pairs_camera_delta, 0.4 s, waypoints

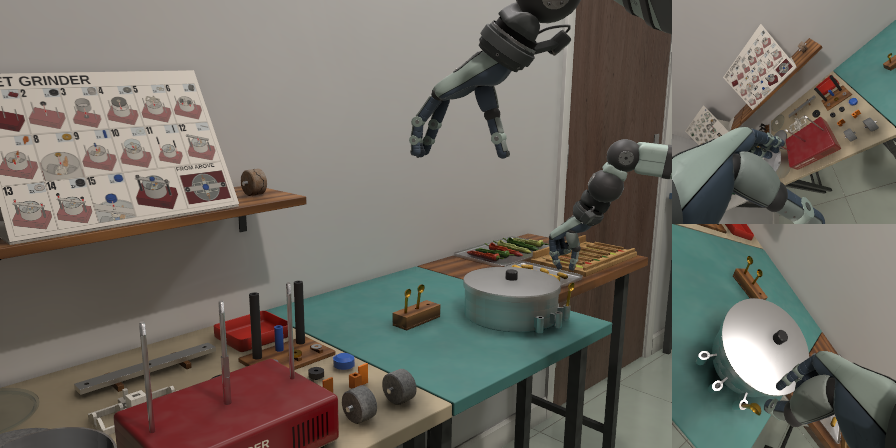R 520 92 1463, 11 98 13, -67 -2 74, 7, tips 12 26 105, 12 56 106, 5 37 55, -8 35 49. L 153 -91 787, 2 97 22, 88 9 -47, 81, tips 13 10 103, 18 -89 104, 3 -89 105, -11 -90 102. Base. Camera 573, -2 -97 -23

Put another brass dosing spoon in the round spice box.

R: position x=-75 y=-54 z=-6 rotation rx=+0.1 ry=-0.1 rz=+0.3 grip=+3 thumb thumb_x=+0 thumb_y=-3 thumb_z=-1 index index_x=+0 index_y=+0 index_z=-1 middle middle_x=+0 middle_y=+0 middle_z=+5 ring ring_x=+0 ring_y=-2 ring_z=+6 | L: position x=+0 y=+0 z=+0 | base forward=+0 left=+0 turn_left=+0.0
